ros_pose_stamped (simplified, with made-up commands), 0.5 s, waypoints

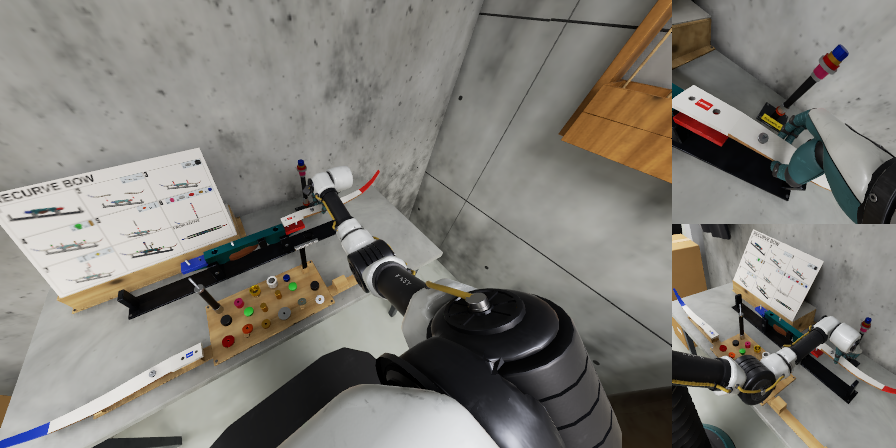R 636 -371 144, 0 5 -100, 99 -11 -1, 33, tips 15 24 124, 23 72 125, 7 72 124, -10 43 56, -22 42 51. Base. Head -34 47. Camera 59 -50 756, 56 -38 -73, -57 -82 0
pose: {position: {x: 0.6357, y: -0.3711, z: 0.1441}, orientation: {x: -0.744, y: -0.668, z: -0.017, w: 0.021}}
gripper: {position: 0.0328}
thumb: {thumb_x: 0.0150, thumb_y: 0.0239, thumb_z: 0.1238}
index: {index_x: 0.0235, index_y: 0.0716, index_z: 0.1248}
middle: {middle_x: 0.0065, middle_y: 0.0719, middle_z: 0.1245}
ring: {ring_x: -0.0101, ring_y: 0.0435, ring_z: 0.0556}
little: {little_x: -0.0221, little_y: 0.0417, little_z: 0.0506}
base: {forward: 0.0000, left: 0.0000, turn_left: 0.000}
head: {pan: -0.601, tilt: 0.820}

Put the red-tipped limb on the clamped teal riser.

pose: {position: {x: 0.6347, y: -0.3735, z: 0.1337}, orientation: {x: -0.745, y: -0.666, z: -0.018, w: 0.019}}
gripper: {position: 0.0179}
thumb: {thumb_x: 0.0162, thumb_y: 0.0431, thumb_z: 0.1186}
index: {index_x: 0.0224, index_y: 0.0616, index_z: 0.1227}
middle: {middle_x: 0.0062, middle_y: 0.0626, middle_z: 0.1217}
ring: {ring_x: -0.0102, ring_y: 0.0437, ring_z: 0.0555}
little: {little_x: -0.0217, little_y: 0.0417, little_z: 0.0506}
base: {forward: 0.0001, left: -0.0001, turn_left: 0.000}
